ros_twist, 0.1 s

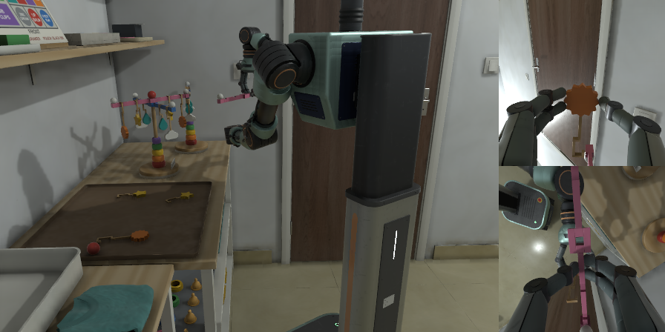R 663 -33 1141, 0 2 -100, 92 39 1, 2, tips 0 -10 145, 12 9 146, -12 9 146. L 674 -116 987, 40 -92 -2, 92 39 1, 47, tips 0 33 145, 12 -31 147, -12 -31 147. Base. Camera -784 830 1390, 81 -48 -33, -51 -86 -2

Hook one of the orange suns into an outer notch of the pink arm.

right_twist: {linear: {x: 0.000, y: -0.001, z: -0.016}, angular: {x: 0.00, y: 0.00, z: 0.00}}
right_gripper: {position: 0.000}
right_thumb: {thumb_x: 0.000, thumb_y: 0.000, thumb_z: 0.000}
right_index: {index_x: 0.000, index_y: 0.000, index_z: 0.000}
right_middle: {middle_x: 0.000, middle_y: 0.000, middle_z: 0.000}
left_twist: {linear: {x: -0.002, y: 0.006, z: 0.004}, angular: {x: -0.03, y: 0.06, z: -0.04}}
left_gripper: {position: 0.032}
left_thumb: {thumb_x: 0.000, thumb_y: 0.000, thumb_z: 0.000}
left_index: {index_x: 0.000, index_y: 0.000, index_z: 0.000}
left_middle: {middle_x: 0.000, middle_y: 0.000, middle_z: 0.000}
cmd_vel: {linear: {x: 0.000, y: 0.000}, angular: {z: 0.00}}
